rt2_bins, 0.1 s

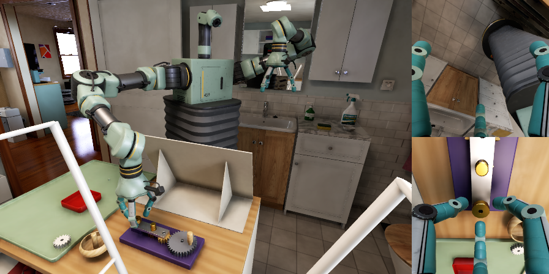R 392 -544 68, 0 1 -100, 0 -100 -1, 41, tips 0 -29 146, 25 15 147, -25 14 146. L 359 134 405, 0 0 -100, 0 -100 0, 142, tips 0 82 147, 71 -41 147, -71 -41 147. Base. Camera 942 -725 526, -73 59 -34, 62 78 2

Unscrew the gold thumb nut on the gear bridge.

0 128 128 128 127 128 82 180 128 128 128 128 128 128 128 128 128 128 128 128 128 128 128 0 128 128 128 128 128 128 128 128 128 128 128 128
